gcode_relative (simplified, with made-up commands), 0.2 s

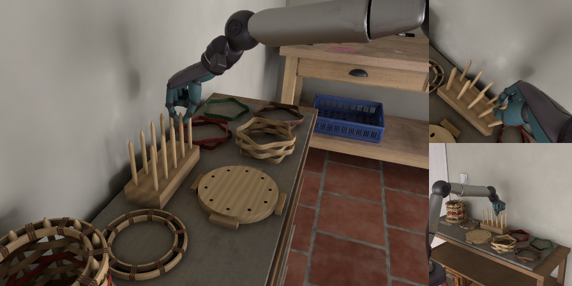R 713 -3 162, 7 1 -100, 99 16 7, 0, tips 21 41 124, 21 62 125, 6 35 74, -9 33 67, -20 34 60. Base. Camera 390 637 525, 31 -80 -52, -93 -36 1

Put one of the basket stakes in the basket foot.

G91 G1 X-1.9 Y-0.3 Z27.0
